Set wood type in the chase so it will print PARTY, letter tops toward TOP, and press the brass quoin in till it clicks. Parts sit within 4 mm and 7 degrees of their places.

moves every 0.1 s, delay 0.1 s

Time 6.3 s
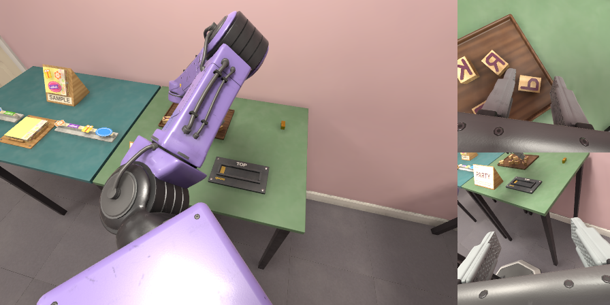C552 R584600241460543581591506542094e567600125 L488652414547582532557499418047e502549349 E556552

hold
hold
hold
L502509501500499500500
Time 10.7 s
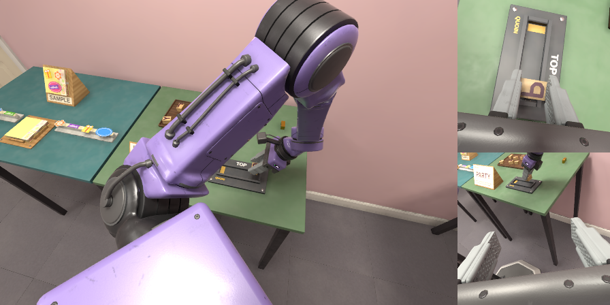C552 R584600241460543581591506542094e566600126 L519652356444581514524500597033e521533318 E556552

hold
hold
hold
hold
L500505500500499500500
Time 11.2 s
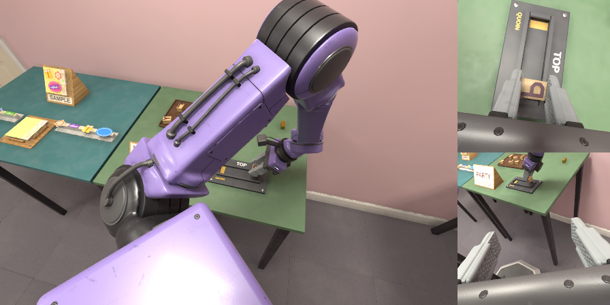C552 R584600241460543581591506542094e567600126 L519653355444582514524500597033e521534319 E556552

L500510499
L500515499
L501515499
L502513499
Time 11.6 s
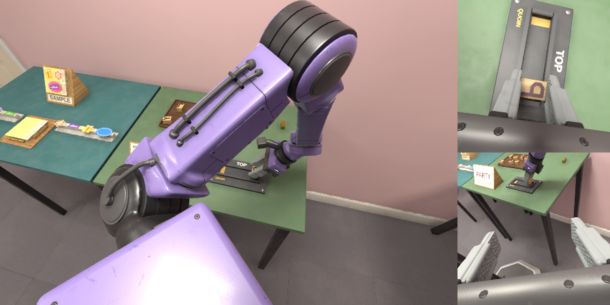C552 R584600241460543581591506542094e567600126 L519656355444582513523500597033e522536320 E556552

L502510499
L501507500
L501504500500500500514
hold
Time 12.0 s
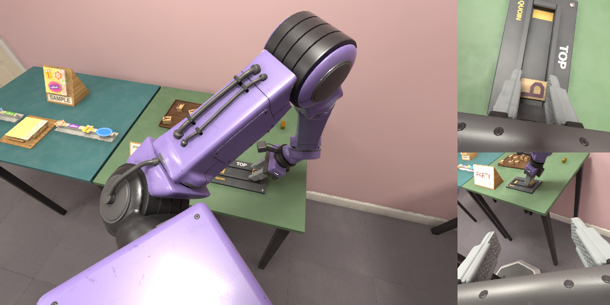C552 R584600241460543581591506542094e567600126 L520659355444582513523500597033e524539321 E556552

hold
hold
L500499500
L500492500
L498483502500501500500
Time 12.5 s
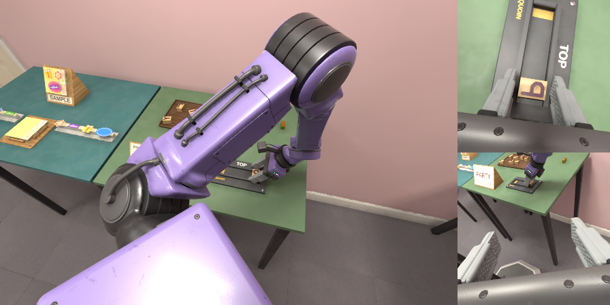C552 R584600241460543581591506542094e567600126 L520659355444582513523500597047e524539321 E556552

L487475514500505500500
L473471528500511500500
L457475544500519500500
L446482555500525500500e477480506
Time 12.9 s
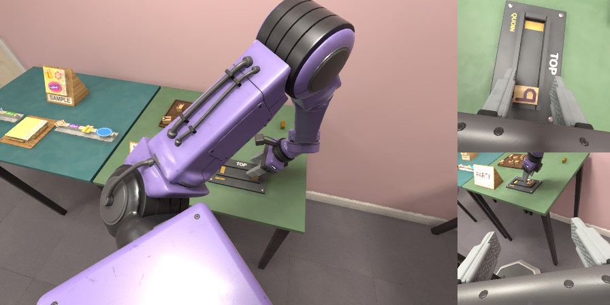C552 R584600241460543581591506542094e567600126 L517653359445582516528500596047e520534320 E556552

L441489562500529500500e480487509
L439493564500530500500e484493512
L439495564500531500500
L439498563500530501500
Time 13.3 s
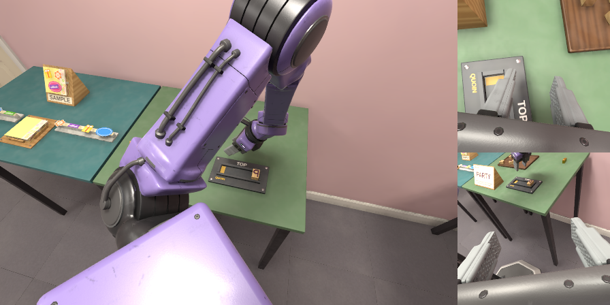C552 R584600241460543581591506542094e567600126 L499648378452582531555500584047e513528323 E556552

L439501563501530501500
L439503564501528500500
L439505563500527500500e532558520
L441507561500524500500e521564530
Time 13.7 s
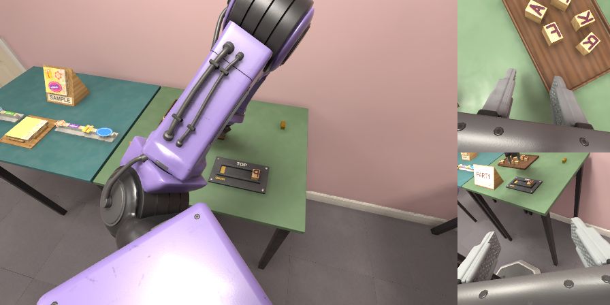C552 R584600241460543581591505542094e567600126 L478648398465582545579500561047e512533330 E556552

L448510555501519500500e504558536
L457513546502512500500e489543536
L471511530e489528525
L485506515501503501500e493515513
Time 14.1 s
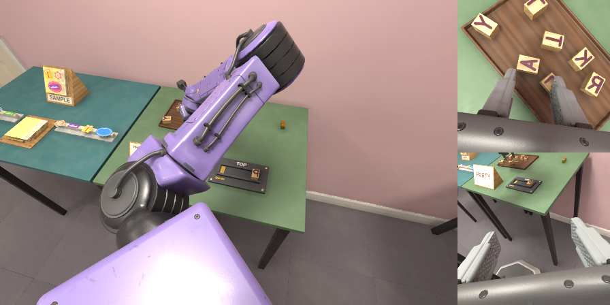C552 R584600241460543581591506542094e567600126 L460651416476582551591500542047e515550341 E556552

hold
hold
hold
hold
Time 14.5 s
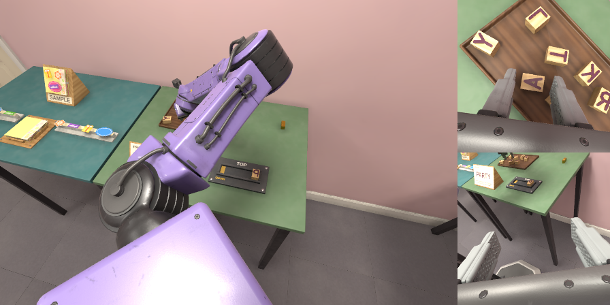C552 R584600241460543581591506542094e567600126 L456653420477582553592500539047e513554344 E556552

L498505502500500500497
L498509503
L499512503
L500512503501500499500
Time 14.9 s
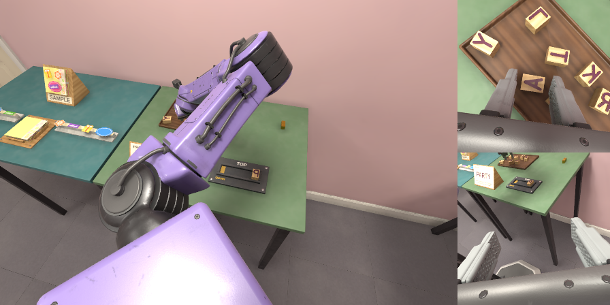C552 R584600241460543581591506542094e567600126 L456654420477582553592501539044e513555344 E556552

L499514503
L498515503
L498512503
L499508502
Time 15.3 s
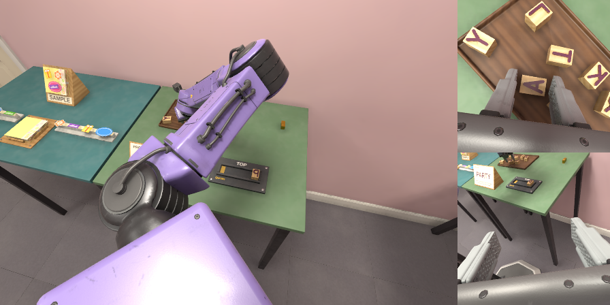C552 R584600241460543581591506542094e567600126 L456658421478582553592500539044e513559346 E556552

hold
hold
hold
L500500500500500500482
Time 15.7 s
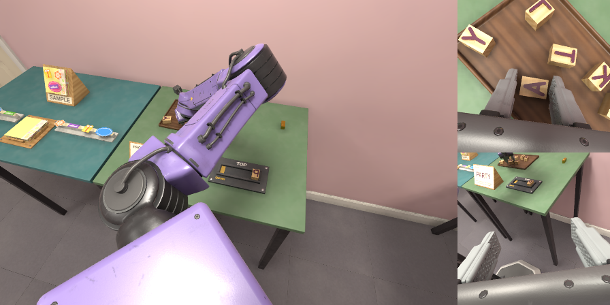C552 R584600241460543581591506542094e567600126 L455660422478582553592499539044e512561347 E556552

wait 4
L500500500500500500492
hold
hold
L500493500
L502485499500501500500e502488495
